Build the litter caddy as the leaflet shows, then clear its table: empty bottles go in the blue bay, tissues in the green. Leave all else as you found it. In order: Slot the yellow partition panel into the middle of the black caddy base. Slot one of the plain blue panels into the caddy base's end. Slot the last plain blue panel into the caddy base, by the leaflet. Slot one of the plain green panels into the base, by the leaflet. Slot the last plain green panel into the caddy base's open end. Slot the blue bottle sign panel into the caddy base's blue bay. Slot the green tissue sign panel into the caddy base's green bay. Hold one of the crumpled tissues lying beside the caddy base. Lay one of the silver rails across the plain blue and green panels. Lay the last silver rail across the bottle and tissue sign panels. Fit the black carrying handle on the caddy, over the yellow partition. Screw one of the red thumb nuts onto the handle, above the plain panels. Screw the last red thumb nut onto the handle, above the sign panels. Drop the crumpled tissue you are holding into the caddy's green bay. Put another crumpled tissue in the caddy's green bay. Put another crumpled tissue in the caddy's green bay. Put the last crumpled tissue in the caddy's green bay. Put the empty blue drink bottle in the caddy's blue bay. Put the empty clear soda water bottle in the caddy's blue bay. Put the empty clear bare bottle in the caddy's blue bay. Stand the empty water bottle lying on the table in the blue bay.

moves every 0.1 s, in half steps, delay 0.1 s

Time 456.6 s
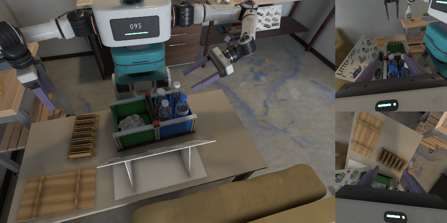C552 R390635373500600500452500588089e339600418 L525633399416549477473500596100e602600487

L498496510503526477500
L500500511503526475500
L499500509501528476500e494466448
L499500509501526476500e491466447
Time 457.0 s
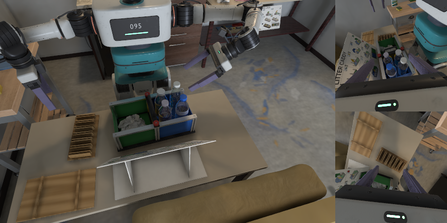C552 R390635373500600500452500588089e339600418 L524631402424564495493501600128e602595476

L499498509498526475500
L499500509498526475500
L501500508496526476500
L503500507495526476500
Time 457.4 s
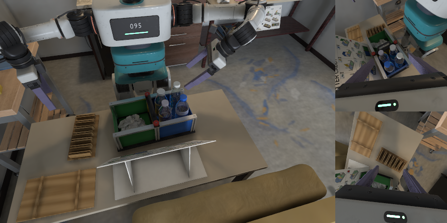C552 R390635373500600500452500588089e339600418 L524631404438578509514500599128e600589465

L502498506495526476500
L500498506493526477500
L502498506491526478500
L502498506491526478500
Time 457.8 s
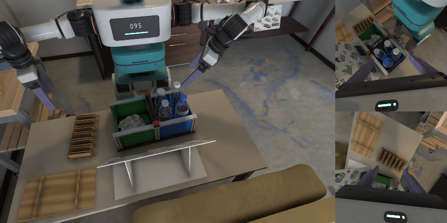C552 R390635373500600500452500588089e339600418 L525631405456588515534500594128e596583456

L502498504488526477500
L501496502486526477500e481470480
L502496504487526479500
L503496501487526479500
